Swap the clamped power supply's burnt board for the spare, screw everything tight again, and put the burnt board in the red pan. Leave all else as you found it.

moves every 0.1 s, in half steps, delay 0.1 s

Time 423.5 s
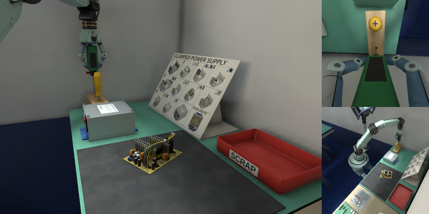C518 R424527484500600500400500504041t500472646i526516646m477514645e409466399

R572474472500502500500
R583492460
R579500451498502500500
R574500439499502498500
R570500430499502498500
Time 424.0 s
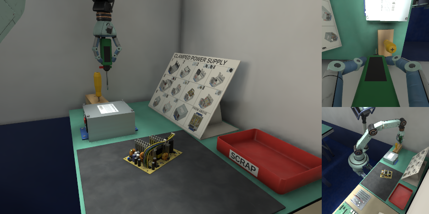C518 R443522474500600499400500506041t500472646i526516646m477514645e415464393

R565500425
R560502428500502500500
R550500438
R535498457499502498500
R520498478
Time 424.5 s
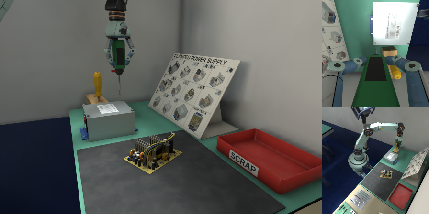C518 R459523457500600500400500507041t500472646i526516646m477514645e419458380

hold
Ri466474476
hold
hold
hold
